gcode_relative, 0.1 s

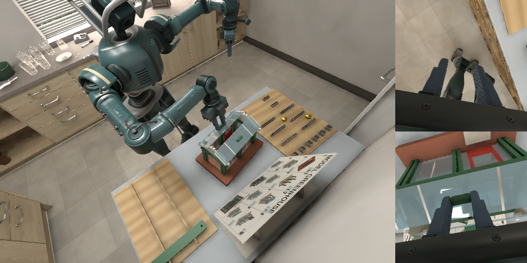R 496 -69 1000, 28 -9 -96, 28 96 -1, 29. L 370 329 1092, 0 0 -100, 40 -92 0, 40. Base. Camera 710 -500 1641, -37 46 -81, 87 47 -13

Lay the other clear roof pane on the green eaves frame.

T1 G91 G1 X0.0 Y0.0 Z0.0 A0.0 B0.0 C0.0 S0.0
